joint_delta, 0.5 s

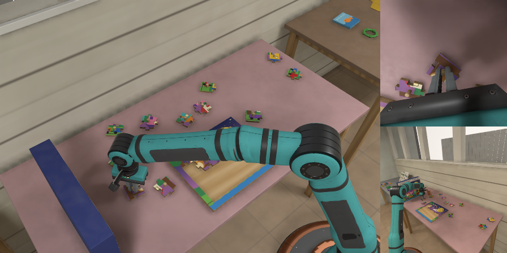R joints -46 24 87 0 69 89, 627 589 22, 0 0 -100, 68 73 0, 10. Camera -29 746 1099, 56 -33 -76, -51 -86 0

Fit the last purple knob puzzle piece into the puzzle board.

R516458509500535461490
